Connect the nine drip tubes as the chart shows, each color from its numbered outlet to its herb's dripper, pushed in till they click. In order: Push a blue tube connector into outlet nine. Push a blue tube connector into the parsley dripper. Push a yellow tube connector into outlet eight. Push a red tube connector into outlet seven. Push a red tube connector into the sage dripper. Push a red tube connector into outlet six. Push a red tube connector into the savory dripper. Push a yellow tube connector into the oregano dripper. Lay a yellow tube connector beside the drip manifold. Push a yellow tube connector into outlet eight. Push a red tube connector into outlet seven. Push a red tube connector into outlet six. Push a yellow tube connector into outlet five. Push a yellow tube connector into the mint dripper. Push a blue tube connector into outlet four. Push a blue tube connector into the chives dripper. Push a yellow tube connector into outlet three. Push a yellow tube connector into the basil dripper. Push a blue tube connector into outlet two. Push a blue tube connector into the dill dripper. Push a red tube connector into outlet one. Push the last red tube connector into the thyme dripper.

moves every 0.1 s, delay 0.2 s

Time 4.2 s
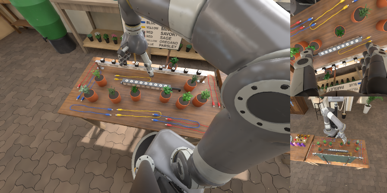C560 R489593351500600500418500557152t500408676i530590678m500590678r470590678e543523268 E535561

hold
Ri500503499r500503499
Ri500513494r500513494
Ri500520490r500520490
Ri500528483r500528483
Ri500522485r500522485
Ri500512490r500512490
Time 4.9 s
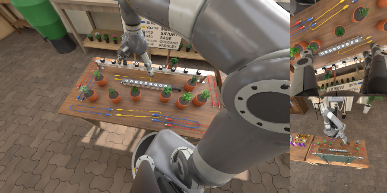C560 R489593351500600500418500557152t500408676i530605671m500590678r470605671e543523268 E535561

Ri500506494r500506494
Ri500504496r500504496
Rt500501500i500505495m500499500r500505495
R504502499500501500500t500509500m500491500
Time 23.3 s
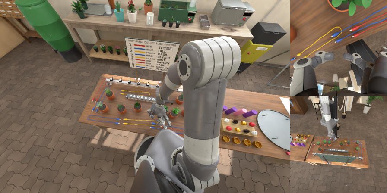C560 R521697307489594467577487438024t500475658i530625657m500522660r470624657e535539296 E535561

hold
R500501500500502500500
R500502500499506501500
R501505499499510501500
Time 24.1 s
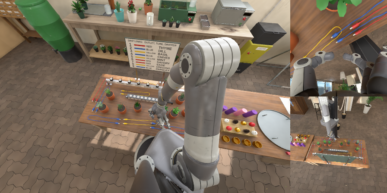C560 R521699307482593467565487426024t500475658i530625657m500522660r470624657e537541299 E535561

R501508499499517502500
R501508500499517502500
R501508499499517502500
R501508499499518502500
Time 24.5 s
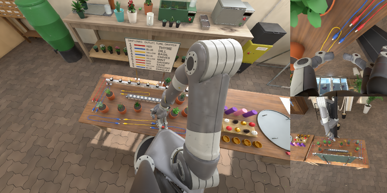C560 R521703307472591471544485411024t500475658i530625657m500522660r470624657e543544302 E535561

R502508499499518502500
R501508499499517502500
R501508500499517502500
R501508499499517502500
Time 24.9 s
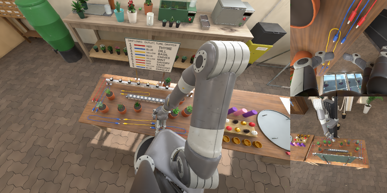C560 R521707307462590478519484403024t500475658i530625657m500522660r470624657e551546306 E535561

R501509499500517503500e541512506
R500509499500517503500e549515504
R500508499500517503500e552518501
R500506499500515502500e545517499
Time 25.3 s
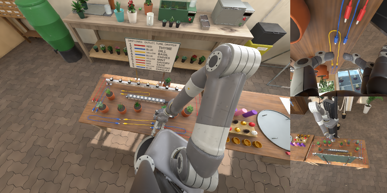C560 R521711307455588488494483402024t500475658i530625657m500522660r470624657e564551309 E535561

R500505498500513502500e527513500
R500506499500513502500
R500507499500515502500
R500508499500516502500
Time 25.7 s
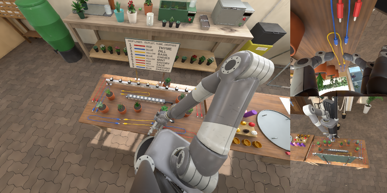C560 R520714307450587499470482406024t500475658i530625657m500522660r470624657e581559310 E535561

R501511500501515502500
R502512500501512501500
R501510500500507500500
R501507500500503500500
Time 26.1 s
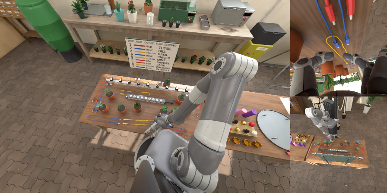C561 R520719307449585510451481415024t500475658i530625657m500522660r470624657e576564316 E535561

hold
R500501500
hold
hold
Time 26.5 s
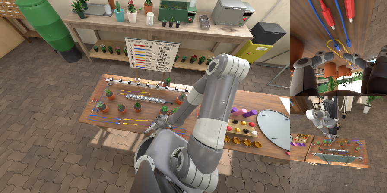C561 R521721307449585512449481416024t500475658i530625657m500522660r470624657e575567317 E535561

R500504499
R501509499
R501514499
R500516498
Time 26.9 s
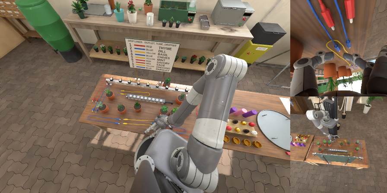C560 R521722307449585512449481416024t500475658i530625657m500522660r470624657e575567318 E535561

R500512499
R500506500
hold
hold
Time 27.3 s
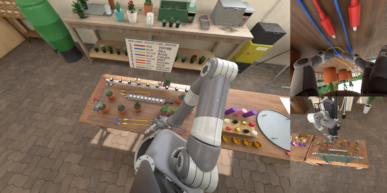C560 R521728306449585512449481416023t500476658i530625657m500522660r470624657e575575322 E535561

Rt500504500m500496500
Rt500505500m500495500
hold
Rt500504500m500495500
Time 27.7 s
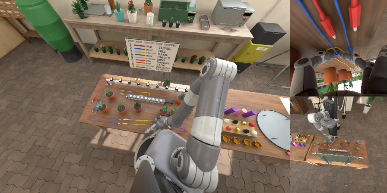C560 R521728306449585512449481416021t500477658i530625657m500521660r470624657e574575322 E535561

R500501500t500503500m500495500
Rt500503500m500495500
Rt500504500m500495500
Rt500499500m500499500
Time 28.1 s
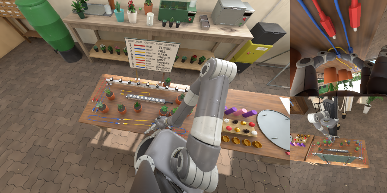C560 R521728306449585512449481416011t500481658i530625657m500515660r470624657e574575322 E535561

Rt500503498i500498501m500494497r500498502
Ri500497503r500495504e492500502
Ri500497503m500494497r500494505e482499504
Rt500504498i500494505m500493497r500494505e474498506
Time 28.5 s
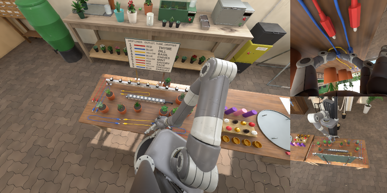C560 R521728306449585512449481416009t500481658i530623658m500514660r470624658e574575322 E535561

Ri500496503r500495504e470499506
Rt500505498m500493497r500495504e470501504
Ri500502498m500492496r500496503e470500503
Rt500506497i500503497m500491496r500496503e469501503
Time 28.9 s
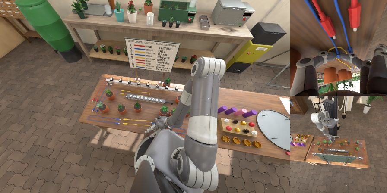C560 R521728306449585512449481416007t500482658i530614666m500513659r470616664e561574324 E535561

Re468502503
Rt500507497i500504497m500489495r500497502e468503502
Re468504501
Rt500508496i500503497m500488494r500497502e468505500
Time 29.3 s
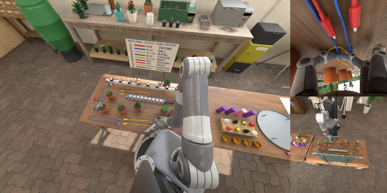C560 R521728306449585511449481416007t500482658i530612667m500512660r470612667e548574325 E535561

Rm500487493r500497502e468505500
Rt500509495i500501499m500486492r500497502e467507499
Re467508498
Rt500510494i500503498m500484491r500497502e467509496
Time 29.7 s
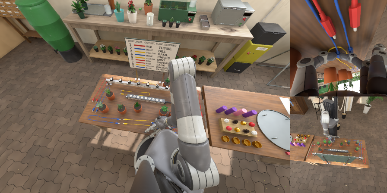C560 R521728306449585511449481416007t500482658i530611668m500512660r470610669e538576325 E535561

Re468509496
Rt500511494i500502498m500483490r500497502e468511495
Re467513494
R500499500t500512493m500481489r500498501e476508494
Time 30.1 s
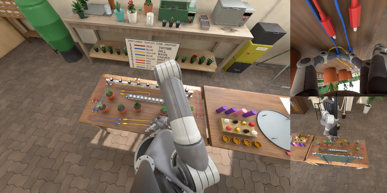C560 R521728306449585511449481416007t500483658i530613667m500512660r470607670e524579324 E535561

R499496500i500495503e488501495
R500490500500500499500t500513493i500493505m500480488r500498501
R500483500499499498500t500514492i500492505m500479487r500497501
R499477500498499494500
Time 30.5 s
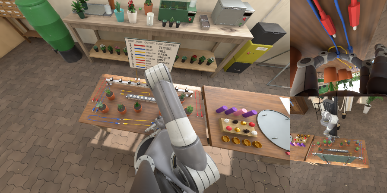C561 R521726306449586511449481416006t500483658i530609669m500512661r470604672e514580320 E535561

R499473501496499490500t500514491m500478486r500496502
R497471501493497487500t500515491i500496502m500477485r500497502
R497471500492497485500
R498473501492498485500t500516490i500495502m500476484r500496502e481459447
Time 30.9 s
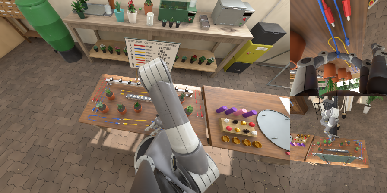C560 R521715306461592504449482416006t500483659i530603672m500512661r470600674e507561306 E535561

R498475501492498485500i500495502e478471450
R498477504493497485500e474482453
R499480509493497484500t500517489i500496502r500498501e469494458
R499485514492498483500e464509467
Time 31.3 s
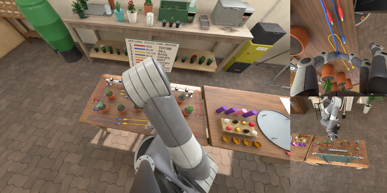C560 R520705306479597494448483416006t500482659i530598675m500511660r470597675e501549289 E535561

R500491522492498483500e459525478
R501497526492498483500
R502500527492498483500e463541497
R502501527492498484500e461551498
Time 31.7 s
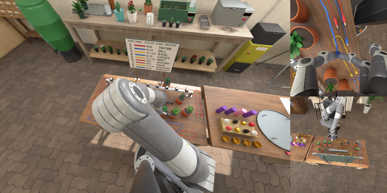C560 R521699313502598483448486416006t500482659i530595676m500511660r470595676e487551275 E535561

R502501528492498485500e460561498
R501501528492498484500e466564500
R501502528492499484500e476563506
R502502529492499484500e485559511
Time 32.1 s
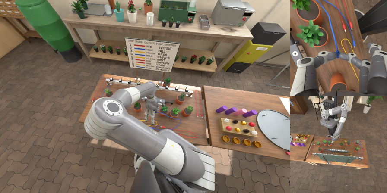C560 R522699325526592471447488416006t500482660i530595676m500511660r470595676e471572274 E535561

R503502529492499484500e493556517
R504503528492499484500e500551521
R507503527492499484500e506546524
R510503526491499484500
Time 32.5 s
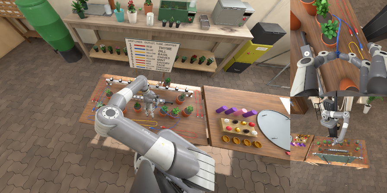C560 R523699337547579461446491416006t500482660i530595676m500511660r470595676e464598278 E535561

R513502525491499484500
R516503525492499485500e517551524
R519503527493499487500e520555521
R521504528495499490500e525545524
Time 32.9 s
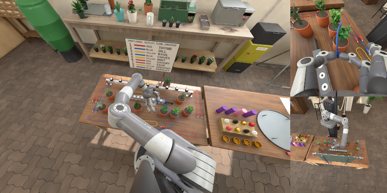C561 R528699348565560453445494417006t500482660i530595676m500511660r470595676e468615290 E535561

R522508529497500494500e529534525
R521514525e529527524
R514519517
R507522508t500517487m500478485r500499500
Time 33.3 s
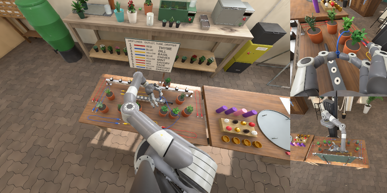C561 R538702362572548450445496417006t500482660i530595676m500511660r470595676e482637303 E535561

R503518503e509505508
R502511501e504498505
R501504500
hold
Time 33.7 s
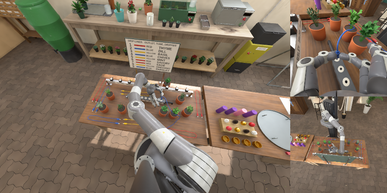C561 R540709364572548450445495417006t500483659i530595676m500511660r470594676e487640307 E535561

R499500500
hold
hold
R501500499502501501500
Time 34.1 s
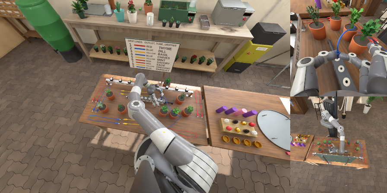C561 R540710364572548450445495417006t500483659i530595676m500511660r470594676e487640307 E535561

R502500499504502503500e495501495
R503500498508504505500
R504500497512506507500e486499487
R504500496513506507500e485502484
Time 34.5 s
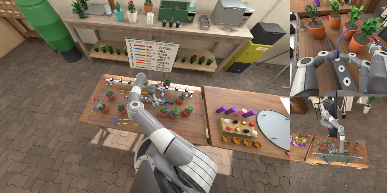C561 R540710364569552451443497418006t500483659i530595676m500511660r470594676e486640306 E535561

R504499497513505507500e486501485
R503499498510504505500
R502500498506503503500
R500500499503501501500
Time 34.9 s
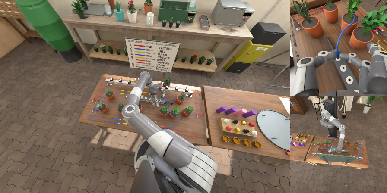C560 R542711363559568456436506424006t500483659i530595676m500511660r470594676e480640300 E535561

hold
hold
R501500500
hold
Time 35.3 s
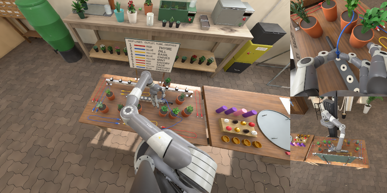C561 R542711362557571458435508425006t500483659i530595676m500511660r470594676e478640298 E535561

hold
R501501499499500501500
R502503499
R502505500499499501500m500478486
R501507500499499501500
R501506500
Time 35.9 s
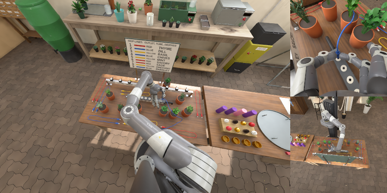C561 R542712362557571457435507425006t500483659i530595676m500511660r470594676e479640299 E535561

R501504500e500496502
hold
hold
R500502500
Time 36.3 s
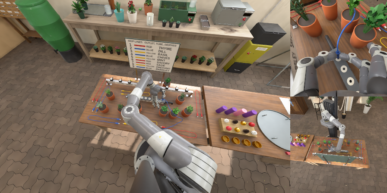C560 R542713362556571457435506424006t500483659i530595676m500512660r470594676e479640299 E535561

hold
Rt500516488m500480488
Rt500513490i500499500m500485492r500499501
Rt500510492m500490495
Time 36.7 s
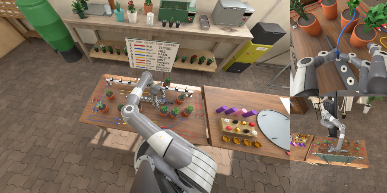C560 R542713362556571457435506424006t500483659i530595676m500512660r470594676e479639300 E535561

R500502501t500508494m500493497r500499500
R499502502t500507495m500494498
R497502502t500505497m500494498r500501499
R496501503t500503498i500502499m500494498r500503499e502505500
